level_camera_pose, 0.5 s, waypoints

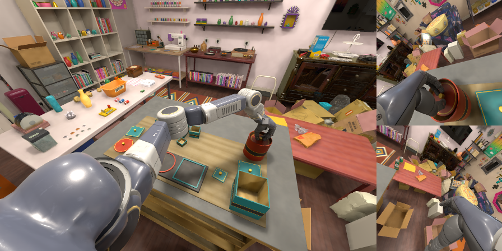R 633 207 108, -1 100 0, 76 0 64, 96, tips 15 -12 123, 21 106 124, 4 106 125, -13 107 122, -28 104 102. L 342 466 463, 0 100 0, -100 0 -9, 15, tips 15 -32 124, 24 -62 125, 6 -61 125, -10 -41 66, -21 -39 59. Base. Head 36 40. Camera 589, 0 64 77, 100 0 0
R658552277499600500576500564096t500500500i500500500m500500500r500500500l500500500 L585617366500600500400500491015t500500500i500500500m500500500r500500500l500500500 B500500500 E500500

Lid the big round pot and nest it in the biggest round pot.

L585617366500600500400500491005t500496500i500505500m500505500l500501501 E499500
